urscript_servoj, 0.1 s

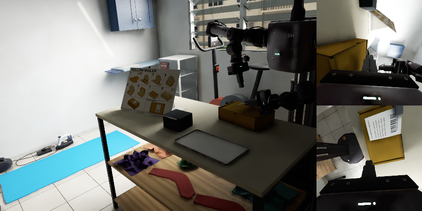R joints 109 39 -101 121 -71 19 87, 380 -68 973, -8 21 -97, 100 -3 -9, 0. L joints 21 48 -28 100 -56 26 122, 478 77 929, 12 -96 -26, 3 -25 97, 0. Torso joints 699. Base. Camera 1349 910 1337, -39 -86 -32, -89 44 -9
servoj([1.9085, 0.6891, -1.7684, 2.1139, -1.2442, 0.3348, 1.5117]) # right
rq_move(255) # right
servoj([0.3684, 0.8349, -0.4858, 1.7419, -0.9785, 0.4576, 2.1359]) # left
rq_move(255) # left
set_torso([0.699])
set_base([0.000, 0.000, 0.0000])

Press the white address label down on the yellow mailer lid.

servoj([1.8766, 0.5738, -1.7502, 2.0577, -1.2283, 0.3136, 1.5631]) # right
servoj([0.3726, 0.8138, -0.5237, 1.6891, -0.9738, 0.4617, 2.0780]) # left
rq_move(254) # left
set_base([0.000, 0.000, 0.0006])
